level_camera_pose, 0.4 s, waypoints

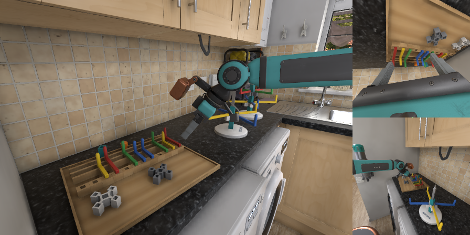R 43 220 538, -55 81 20, -33 1 -95, 96. Base. Camera 363, -1 31 95, 100 2 0
R511555384445581520467501405096 B500500500

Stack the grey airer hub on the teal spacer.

R488568366442580516473500404096
